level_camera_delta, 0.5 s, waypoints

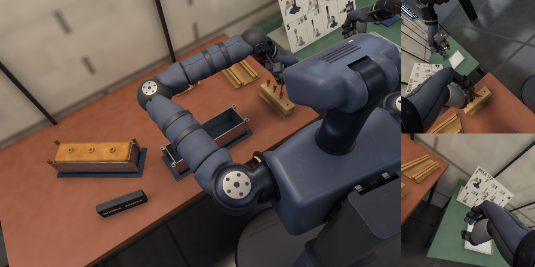R 435 735 847, 0 100 0, -37 0 93, 21, tips 15 29 124, 21 65 125, 4 65 125, -13 65 122, -27 67 109. L 175 739 683, 0 100 1, -93 0 -37, 3, tips 16 -36 124, 25 -54 125, 6 -54 125, -9 -41 58, -21 -40 53. Base. Camera 946, -11 83 55, 99 13 0

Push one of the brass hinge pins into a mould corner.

R499500500500500500501t500500500i500500500r500500500l500499500 L396509449499500499497t502483494i497509496m499508496r499497498l500498498 B500500500
